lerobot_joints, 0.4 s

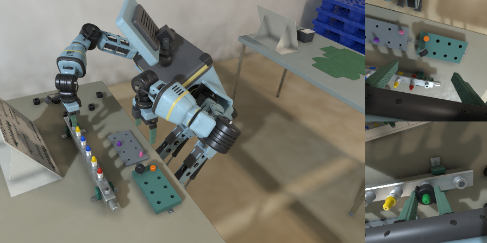R joints 149 17 -121 85 -61 72 54, 560 -87 100, 0 0 -100, 5 -100 0, 33. L joints 159 63 -92 120 120 -107 62, 381 290 257, 0 1 -100, 0 100 1, 110. Torso joints 324. Base. Camera 783 1100 994, -46 -65 -60, -85 52 8
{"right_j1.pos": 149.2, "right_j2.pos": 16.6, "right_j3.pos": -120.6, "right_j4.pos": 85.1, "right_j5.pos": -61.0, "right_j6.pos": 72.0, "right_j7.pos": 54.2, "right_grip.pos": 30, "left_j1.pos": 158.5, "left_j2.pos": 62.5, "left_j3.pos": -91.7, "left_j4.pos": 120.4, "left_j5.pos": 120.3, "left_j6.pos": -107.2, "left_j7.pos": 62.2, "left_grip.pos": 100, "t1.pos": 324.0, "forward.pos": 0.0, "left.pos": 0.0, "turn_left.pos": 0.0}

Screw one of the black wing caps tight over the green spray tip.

{"right_j1.pos": 153.6, "right_j2.pos": 13.3, "right_j3.pos": -128.1, "right_j4.pos": 85.0, "right_j5.pos": -54.0, "right_j6.pos": 67.3, "right_j7.pos": 101.9, "right_grip.pos": 25, "left_j1.pos": 158.5, "left_j2.pos": 62.6, "left_j3.pos": -91.8, "left_j4.pos": 120.4, "left_j5.pos": 120.3, "left_j6.pos": -107.2, "left_j7.pos": 62.1, "left_grip.pos": 100, "t1.pos": 323.6, "forward.pos": -0.1, "left.pos": 0.2, "turn_left.pos": 0.0}
